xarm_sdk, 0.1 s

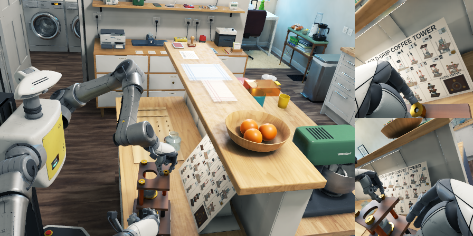R 524 -361 1090, -29 82 -50, 94 33 0, 19, tips 16 33 134, 25 69 135, 6 68 135, -11 69 131. L 599 -116 1075, 0 1 -100, -83 -56 0, 10, tips 16 -32 134, 17 -70 135, 7 -47 79, -11 -44 71. Base. Camera 591 -1080 1888, 3 86 -50, 100 1 8
right.set_servo_cartesian([524.2, -360.9, 1090.1, -179.7, -60.3, 108.9])
right.set_gripper_position(157)
right.move_thumb(15.7, 33.1, 134.1)
right.move_index(24.8, 68.6, 135.5)
right.move_middle(6.5, 68.2, 134.9)
right.move_ring(-11.3, 69.3, 131.4)
left.set_servo_cartesian([599.1, -115.7, 1075.5, -179.9, 0.6, -56.1])
left.set_gripper_position(84)
left.move_thumb(15.6, -32.3, 133.9)
left.move_index(16.6, -70.1, 135.1)
left.move_middle(7.2, -47.3, 79.2)
left.move_ring(-10.8, -43.5, 71.0)
base.move(0.0, 0.0, 0.0)

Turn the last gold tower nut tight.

right.set_servo_cartesian([524.2, -360.7, 1090.1, -179.7, -60.3, 108.9])
right.set_gripper_position(158)
right.move_thumb(16.0, 32.8, 134.2)
right.move_index(24.6, 68.5, 135.7)
right.move_middle(6.5, 68.4, 135.0)
right.move_ring(-11.3, 69.4, 131.4)
left.set_servo_cartesian([599.0, -115.5, 1075.5, -180.1, 0.2, -67.1])
left.set_gripper_position(0)
left.move_thumb(16.6, -45.3, 129.9)
left.move_index(18.6, -56.1, 131.1)
left.move_middle(7.2, -47.3, 75.6)
left.move_ring(-10.8, -43.5, 68.3)
